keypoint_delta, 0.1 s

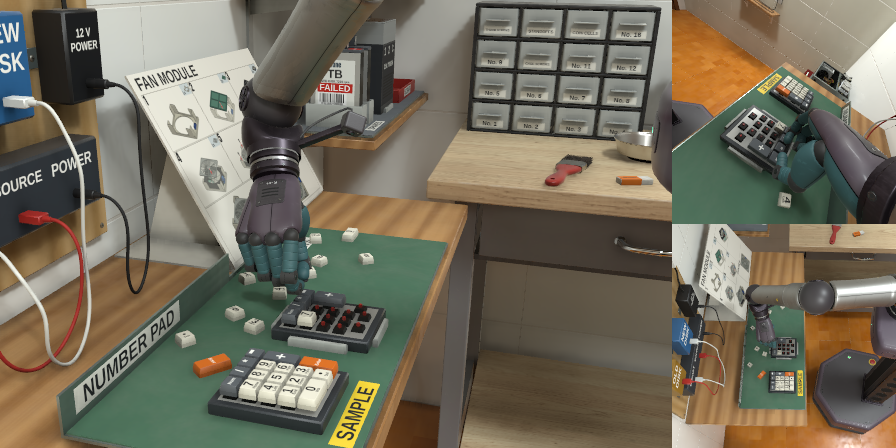R -36 352 782, 21 98 -3, -13 0 -99, 7, tips 17 31 106, 18 62 108, 7 44 72, -9 40 64, -21 39 58. Base. Camera 398, 0 33 95, 100 -1 0

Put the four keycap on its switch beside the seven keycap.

R473518551497500512505500503t500497500i500504500m500500502r500500502l500500500 B500500500
